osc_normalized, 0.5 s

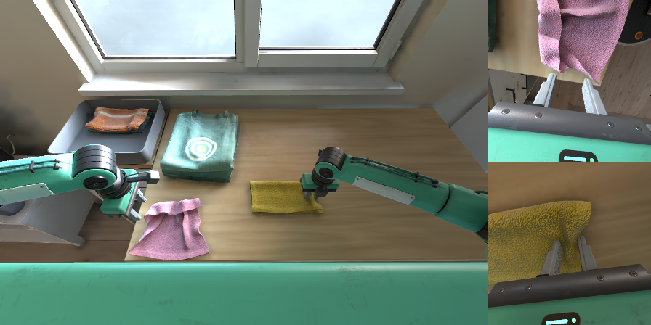R 467 -246 768, 0 0 -100, 0 -100 0, 26. L 363 301 899, 0 0 -100, -100 0 0, 42. Base. Head 0 54. Camera 126 1 1455, 58 0 -81, 0 -100 0

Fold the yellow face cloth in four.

[-0.005, 0.056, 0.000, 0.000, 0.000, 0.000, 0.79, 0.000, 0.000, 0.000, 0.000, 0.000, 0.000, 0.23, 0.000, 0.000, 0.000, 0.000, 0.000]
